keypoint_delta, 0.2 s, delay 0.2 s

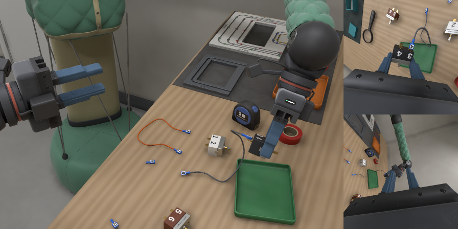R -129 340 510, 87 1 49, 1 -100 -1, 30. L 190 495 505, -32 88 -36, 30 45 84, 44. Camera 643, 0 63 77, 100 0 0

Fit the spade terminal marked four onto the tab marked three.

R500500500 L497540482539505544550542548
